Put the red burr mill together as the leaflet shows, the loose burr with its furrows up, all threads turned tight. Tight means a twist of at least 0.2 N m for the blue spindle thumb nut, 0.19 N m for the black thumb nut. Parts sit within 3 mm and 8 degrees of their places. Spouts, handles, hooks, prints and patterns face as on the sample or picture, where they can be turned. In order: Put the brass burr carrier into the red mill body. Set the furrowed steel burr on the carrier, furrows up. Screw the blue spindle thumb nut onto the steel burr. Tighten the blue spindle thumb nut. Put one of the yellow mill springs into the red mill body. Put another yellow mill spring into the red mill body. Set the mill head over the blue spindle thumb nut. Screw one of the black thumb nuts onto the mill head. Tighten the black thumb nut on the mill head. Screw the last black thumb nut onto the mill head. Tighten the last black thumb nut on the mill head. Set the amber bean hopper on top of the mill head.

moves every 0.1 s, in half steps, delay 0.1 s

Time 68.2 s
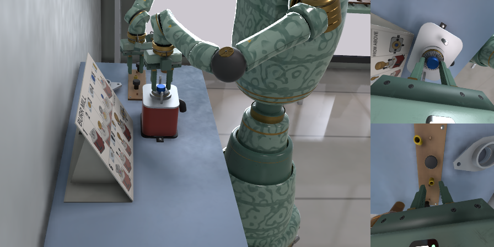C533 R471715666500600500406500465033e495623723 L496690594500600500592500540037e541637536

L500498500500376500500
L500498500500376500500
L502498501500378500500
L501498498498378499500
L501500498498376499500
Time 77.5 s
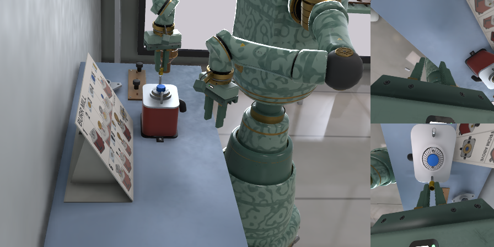C533 R496682609500600500406500465013e485612679 L534677528500600500439500580037e599615495

R500506500
R501504503
R500504504
R500508504
R501510503
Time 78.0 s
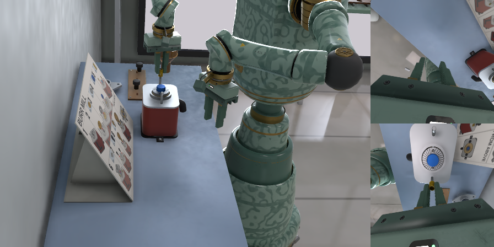C533 R496684609500600500406500465013e485613679 L534677528500600500439500580037e599615495

R502510501
R503508499
R502504497
R499502497
R496502500
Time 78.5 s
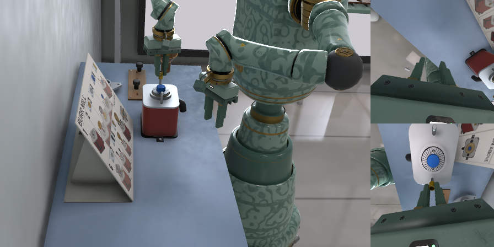C533 R496686609500600500406500465013e486614678 L534677528500600500439500580037e599615495

R498502503
R501504503 L500500500
R503506502
R502508501
R502510501
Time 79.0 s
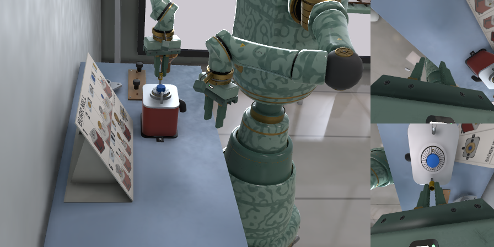C533 R496687609500600500406500465013e486615678 L534677528500600500439500580037e599615495

R500510500
R500510500
R500510500
R502512501
R502512501
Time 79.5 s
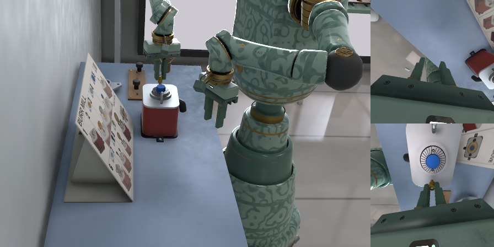C533 R496690609500600500406500465013e486616678 L534677528500600500439500580037e599615495

R500510500
R500510500
R501510498
R501510498
R500508500
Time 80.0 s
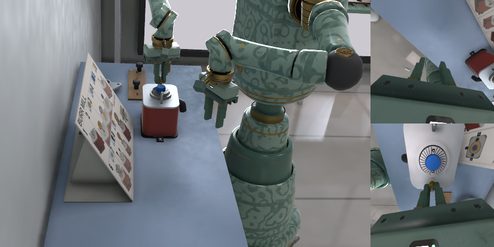C533 R496693609500600500406500465013e486618678 L534677528500600500439500580037e599615495

R500506500
hold
hold
R500500500
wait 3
R500500500500500500512
hold
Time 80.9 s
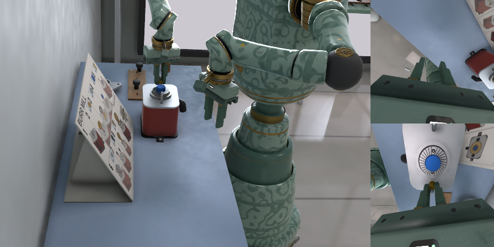C533 R496694609500600500406500465013e486619677 L534677528500600500439500580037e599615495

hold
hold
R502494501
R502482501
R502466501
R502450501
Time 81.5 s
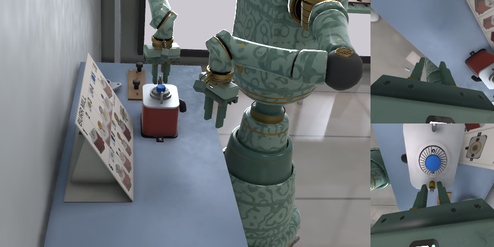C533 R496692609500600500406500465025e486618678 L534677528500600500439500580037e599615495

R499446509500502500500
R489456529500506500500
R480484549500510500508
R474524561500514500500
R471558567500516500500
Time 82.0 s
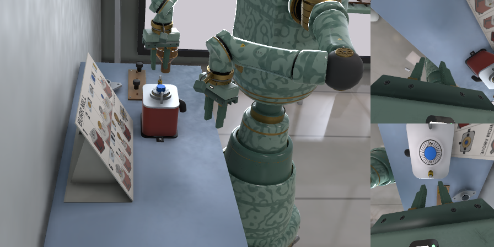C533 R493683616500600500404500470033e485612687 L534677528500600500439500580037e599615495

R472574569500514500500
R473578568500514500500
R472578565500514500500
R473576563500514500500
R475572560500514500500
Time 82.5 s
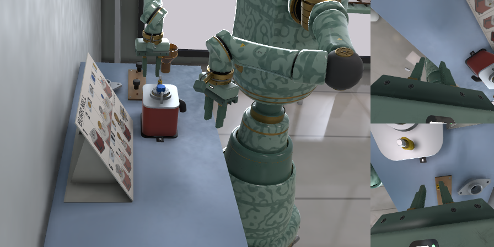C533 R486700632500600500402500482033e487621700 L534677528500600500439500580037e599615495

R479562553499512502500
R484542537499508502500
R491524523
hold
hold
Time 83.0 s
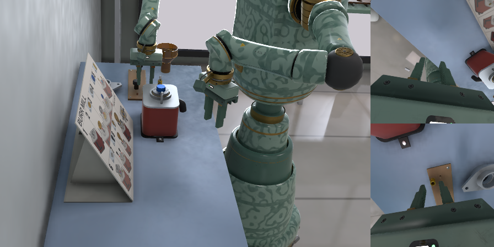C533 R482714643500600499400500491033e490628708 L534677528500600500439500580037e599615495

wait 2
R500500500
hold
R500508500
R500518500503502499500
R500526500
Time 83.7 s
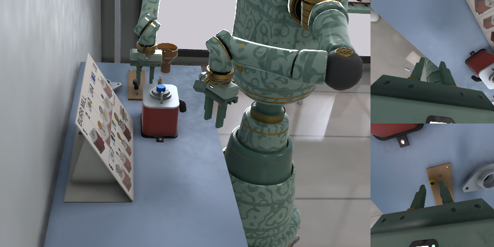C533 R482715644500600499400500491033e491628708 L534677528500600500439500580037e599615495

R500528500
R500520500
hold
R500502500
R500500500500498500467
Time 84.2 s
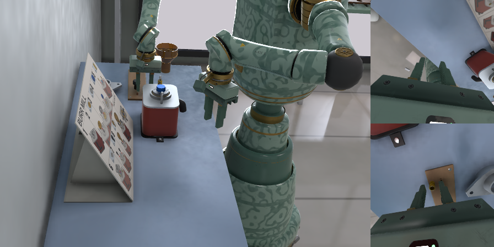C533 R481721643500600501400500492033e491631706 L534677528500600500439500580037e599615495

hold
hold
hold
R502498501
R502482501
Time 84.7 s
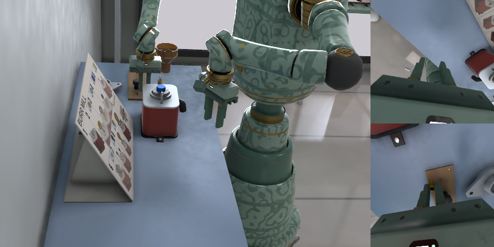C533 R481721643500600501400501491013e491631706 L534677528500600500439500580037e599615495

R502460501
R504438490
R507422476
R514418455
R519422439500500500500
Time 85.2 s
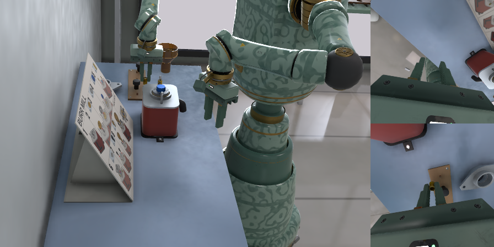C533 R482707640500600500400500491013e489625707 L534677528500600500439500580037e599615495

R521424431
R522424429
R523426428
R522428426
R525436421
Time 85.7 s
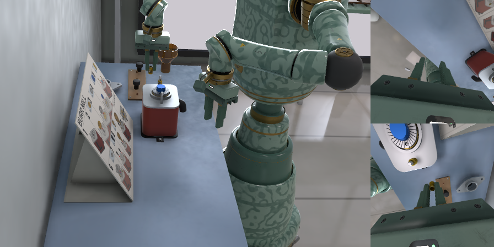C533 R488687621500600501400500491013e486616693 L534677528500600500439500580037e599615495

R527448413
R529466407
R529482403
R529494398
R528498400
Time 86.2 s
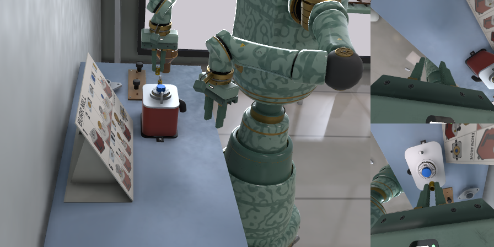C533 R494677597500600501400501491013e487610671 L534677528500600500439500580037e599615495

R525508417
R517518442
R509520470
R502518489
R500510500
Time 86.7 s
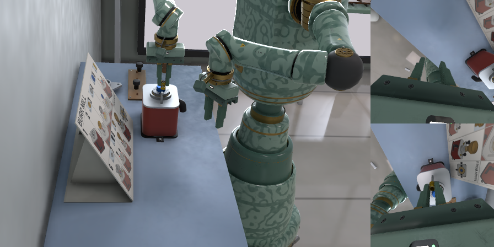C533 R499680581500600501400500491013e493613652 L534677528500600500439500580037e599615495

R501504503500502500500
hold
hold
hold
R498502499
R499506497
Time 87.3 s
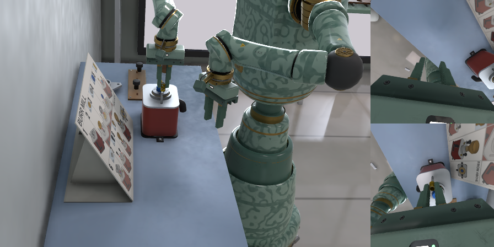C533 R498682581500600501400500492013e493614652 L534677528500600500439500580037e599615495

R499508497
R500506500
R501504503
R501504506
R501506506
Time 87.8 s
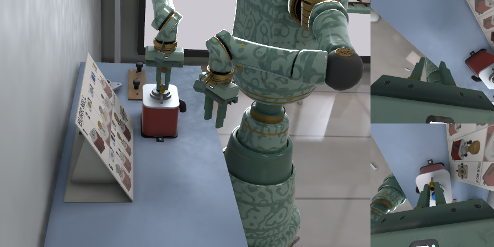C533 R498683581500600501400500492013e494615652 L534677528500600500439500580037e599615495

R501510503
R502512501
R501508498
R500504496
R499504497
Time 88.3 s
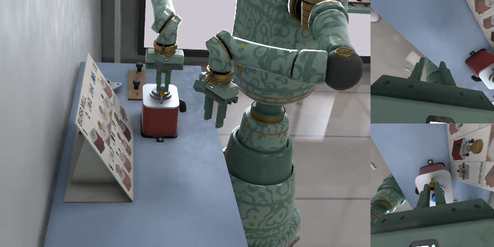C533 R498686581500600501400500492013e494616652 L534677528500600500439500580037e599615495

R497502501
R498500503
R501500503
R502502501
R502506501
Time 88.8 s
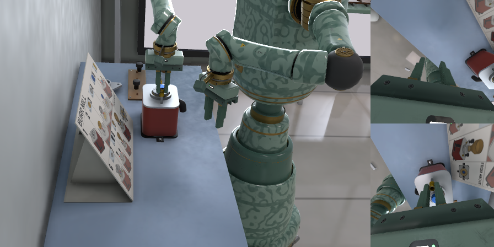C533 R498686581500600500400500492013e494617652 L534677528500600500439500580037e599615495

R502510501
R502512501
R500510500
R500510500
R500510500
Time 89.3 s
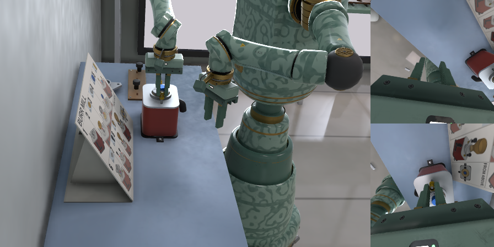C533 R498689581500600501400500492013e494618652 L534677528500600500439500580037e599615495

R500512500
R500512500
R502510501
R502510501
R502510501
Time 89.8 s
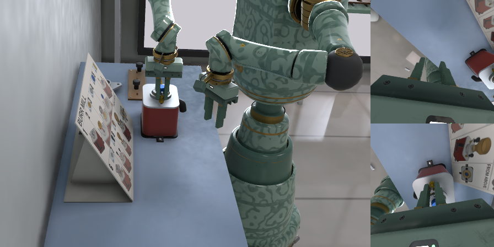C533 R498692581500600501400500492013e494620651 L534677528500600500439500580037e599615495

R500508500
R500506500
hold
hold
R500500500
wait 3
